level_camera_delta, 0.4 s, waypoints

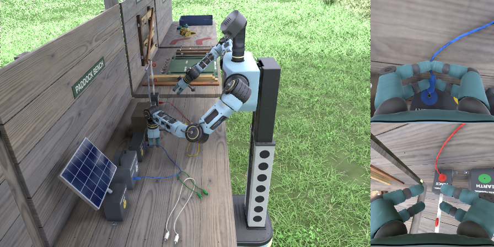R -97 832 1950, -59 71 38, -37 18 -91, 25, tips 19 -20 109, 19 21 109, -19 21 109, -19 -21 110. L -206 948 1419, -1 100 0, 8 0 -100, 0, tips 19 3 109, 19 -8 109, -19 -11 107, -19 11 107. Base. Camera 977, -2 49 87, 100 4 0

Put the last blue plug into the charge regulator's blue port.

R500500500500500500500t500500500i500500500m500500500r500499500 L488500501500500500500t500484483i500523474m500521480r500479479
